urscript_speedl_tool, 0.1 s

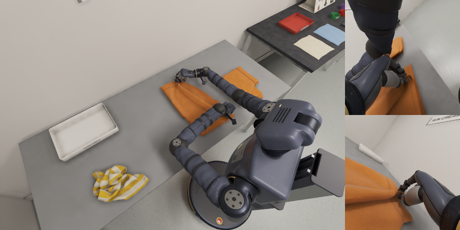R 37 979 887, -70 71 -7, -70 -71 -7, 1, tips 15 36 124, 21 51 126, 9 54 127, -13 47 122, -28 49 109. L 364 971 584, 10 99 9, -77 14 -63, 0, tips 14 -40 125, 20 -54 126, 3 -54 125, -12 -48 122, -28 -50 109. Base. Camera 1817, 0 86 52, 100 0 0

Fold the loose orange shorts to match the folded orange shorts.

speedl(in_tool([0.000, -0.020, 0.011, 0.09, -0.01, -0.02]), a=5) # right
rq_move(255) # right
set_thumb([0.000, 0.000, 0.000]) # right
set_index([0.000, 0.000, 0.000]) # right
set_middle([0.000, 0.000, 0.000]) # right
set_ring([0.000, 0.000, 0.000]) # right
set_little([0.000, 0.000, 0.000]) # right
speedl(in_tool([0.002, -0.020, 0.046, 0.00, 0.00, 0.00]), a=5) # left
rq_move(255) # left
set_thumb([0.000, 0.000, 0.000]) # left
set_index([0.000, 0.000, 0.000]) # left
set_middle([0.000, 0.000, 0.000]) # left
set_ring([0.000, 0.000, 0.000]) # left
set_little([0.000, 0.000, 0.000]) # left
set_base([0.000, 0.000, 0.00])
